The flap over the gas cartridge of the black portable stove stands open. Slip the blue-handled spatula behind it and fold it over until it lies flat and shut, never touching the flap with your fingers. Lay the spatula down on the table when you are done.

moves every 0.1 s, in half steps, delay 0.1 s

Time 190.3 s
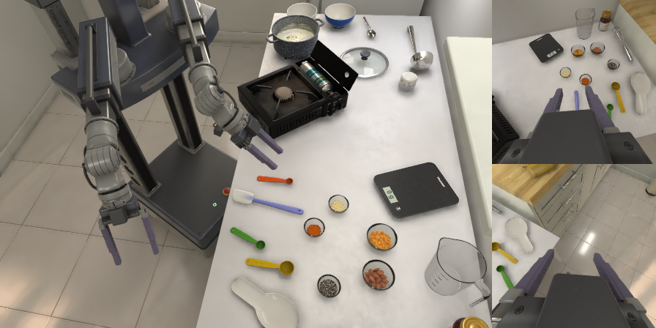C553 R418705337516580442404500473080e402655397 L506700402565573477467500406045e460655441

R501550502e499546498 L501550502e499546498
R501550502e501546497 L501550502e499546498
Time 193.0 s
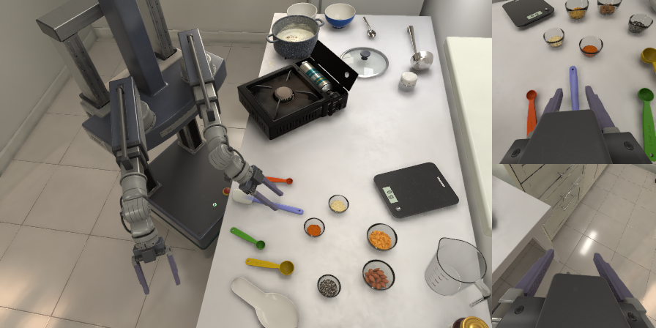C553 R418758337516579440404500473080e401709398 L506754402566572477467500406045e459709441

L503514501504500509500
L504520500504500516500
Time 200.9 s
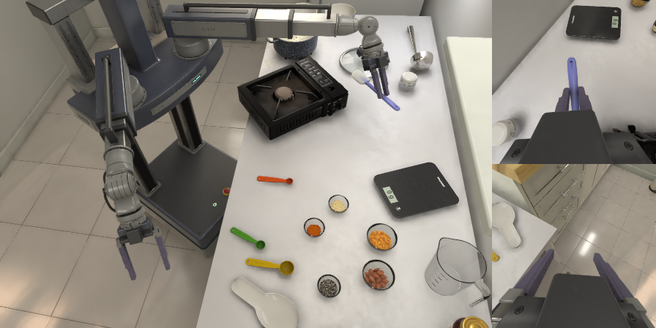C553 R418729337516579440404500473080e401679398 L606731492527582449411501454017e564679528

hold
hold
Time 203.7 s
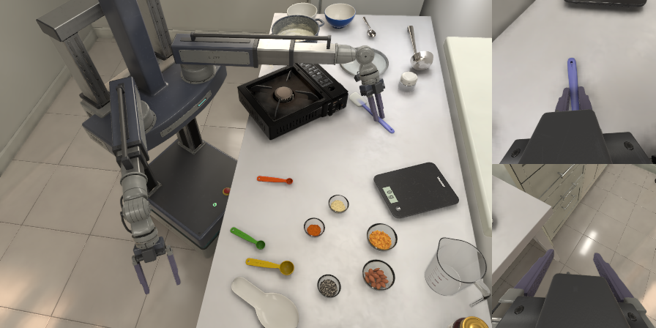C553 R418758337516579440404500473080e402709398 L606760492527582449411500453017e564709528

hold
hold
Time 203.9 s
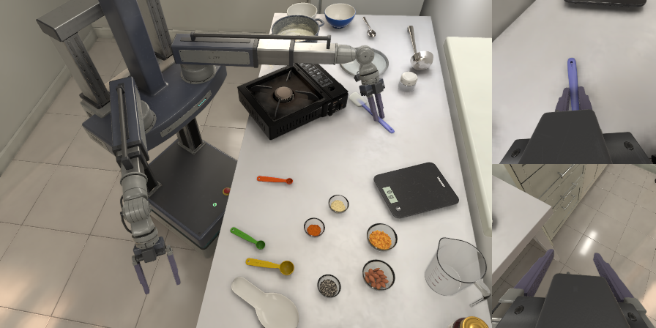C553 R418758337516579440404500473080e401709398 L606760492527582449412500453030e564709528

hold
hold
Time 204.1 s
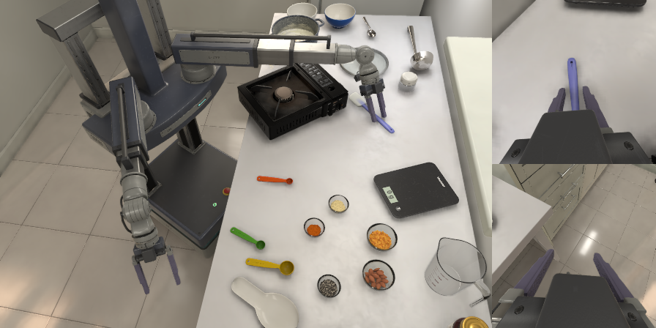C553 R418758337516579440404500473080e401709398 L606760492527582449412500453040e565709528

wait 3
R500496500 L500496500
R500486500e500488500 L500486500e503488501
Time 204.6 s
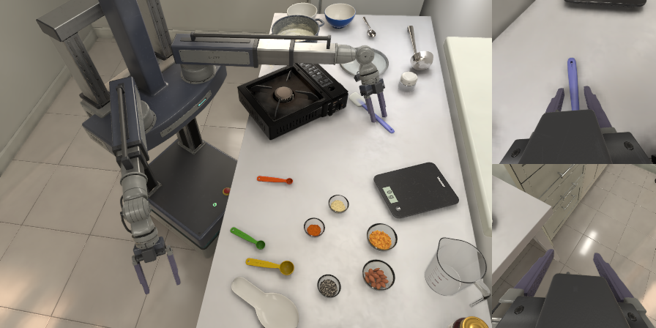C553 R418758337516579440404500473080e401709398 L606760492527582449412500453040e565709528

R500470500e500472500 L500470500e503472501
R498454501e499460503 L500454500e501460502
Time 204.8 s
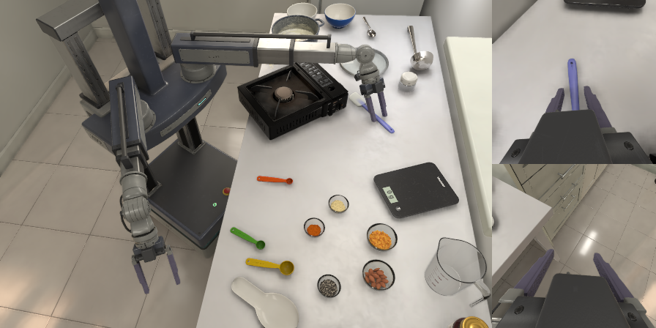C553 R418756337516579440404500473080e402706398 L606758492527582449411500453040e565706528

R498442501e498454505 L500442500e500454504
R500438500e497454508 L500438500e497454508
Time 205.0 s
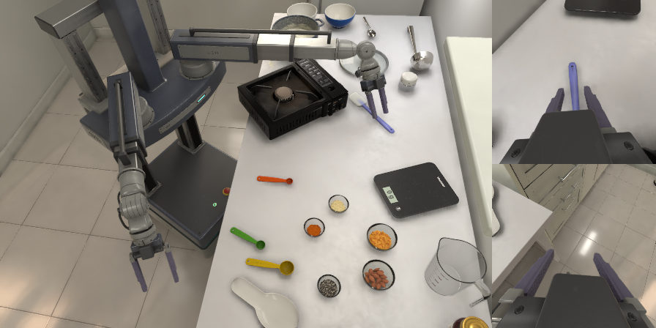C553 R418749337517578439404500473080e401701399 L606751492527581448412500453040e564701528

R500444500e500454504 L500442500e500454504
R500448500e500456500 L500448500e501456502
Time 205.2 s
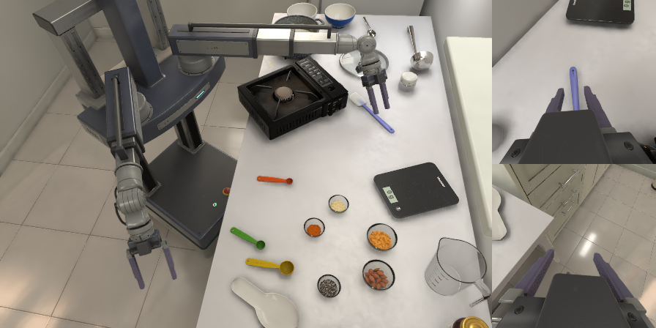C553 R418745337517578439404500473080e401696399 L606747492528581448412500453040e564696529

R500448500e500456500 L500448500e503456501
R500454500e501454497 L500452500e504454498
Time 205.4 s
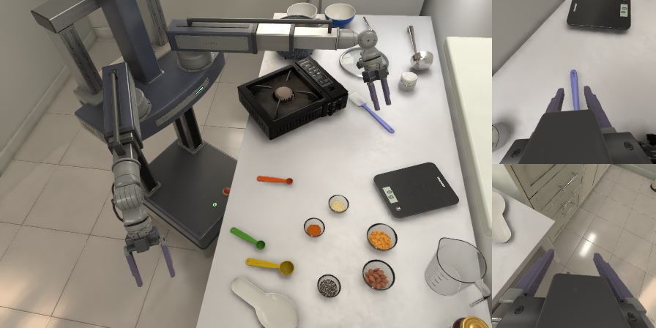C553 R418740337517578439404500473080e401691399 L606742492527581448411500453040e564691528

R500466500e501462493 L498466501e505462496
hold
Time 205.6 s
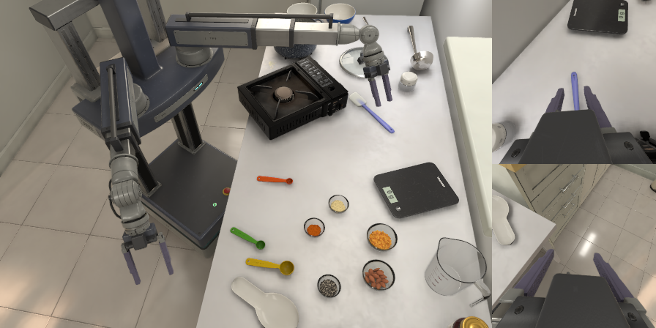C553 R418736337516579440404500473080e401687398 L606738492527582449411500453040e565687528

hold
L500500500
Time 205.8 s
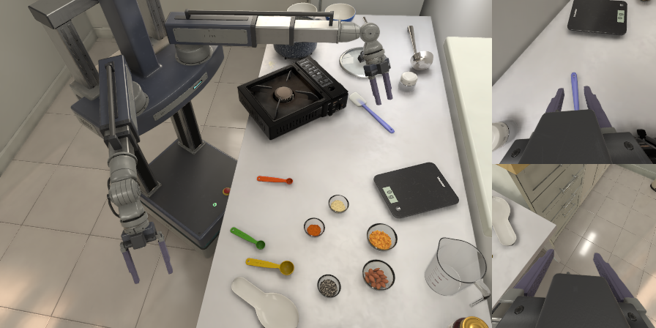C553 R418736337516579440404500473080e401687398 L606738492527582449411500453040e565687528

hold
hold
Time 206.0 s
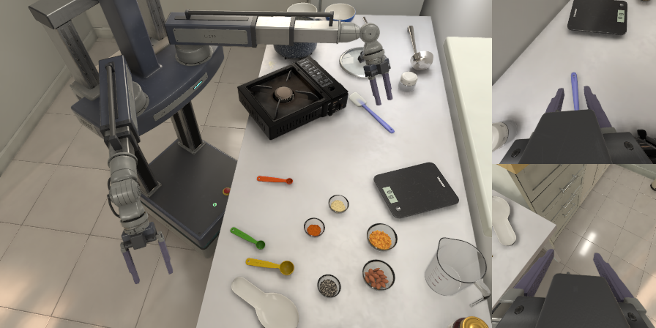C553 R418736337516579440404500473080e401687398 L606738492527582449411500453040e565687528

hold
hold
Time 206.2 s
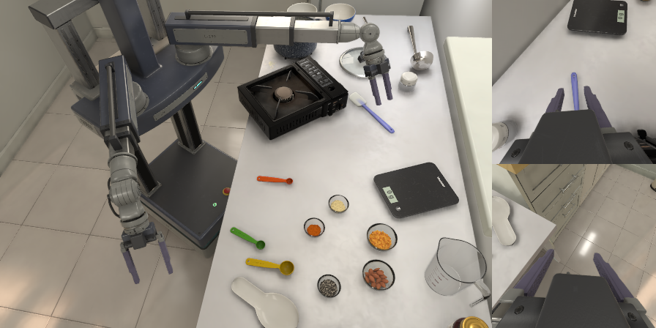C553 R418736337516579440404500473080e401687398 L606738492527582449411500453040e565687528

hold
hold
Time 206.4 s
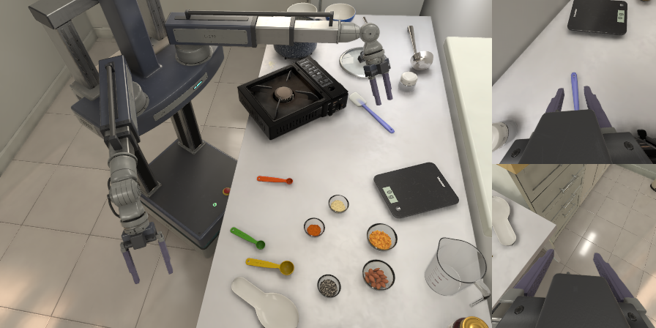C553 R418736337516579440404500473080e401687398 L606738492527582449412500453040e565687528

hold
hold
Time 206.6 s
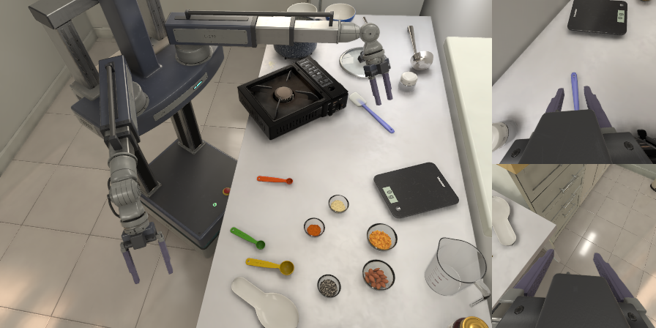C553 R418736337516579440404500473080e401687398 L606738492527582449412500453040e565687528

done
